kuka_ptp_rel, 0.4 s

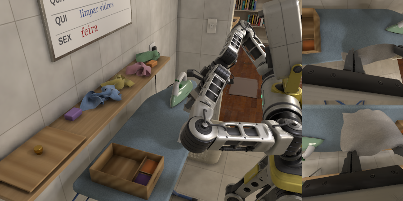R joints 134 40 -104 132 -90 73 -97, 383 -92 1112, 56 10 -82, -18 98 0, 2. L joints 101 33 -73 127 -102 93 -108, 392 46 1111, 53 -20 -83, -36 -93 0, 2. Torso joints 406. Base. Camera 236 941 1653, 30 -81 -50, -94 -33 -2

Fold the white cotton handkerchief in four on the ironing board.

R: GRIP(3.0)
L: GRIP(4.5)
